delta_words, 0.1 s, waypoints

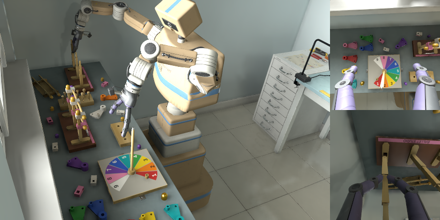R -520 888 1826, -31 94 -14, 42 0 -91, 5, tips 0 -11 144, 0 10 146. L -118 737 927, -34 93 -16, -43 0 90, 126, tips 0 75 146, 0 -74 147. Base. Camera 1051, 5 58 81, 100 -9 0

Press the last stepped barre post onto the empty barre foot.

R left 1 away 1 tipaway 0 close 5t500530480i500456466 L right 1 near 1 tipaway 0 B500499500
